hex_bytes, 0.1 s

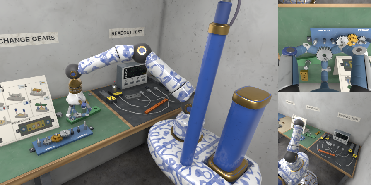R -279 594 843, 0 100 0, -99 0 -15, 38, tips 0 -28 132, 23 13 131, -23 13 131. Base. Camera 704, 3 45 89, 100 -7 0

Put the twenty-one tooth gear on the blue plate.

80280187C8048017AAD63800800800800800800800800800800800800
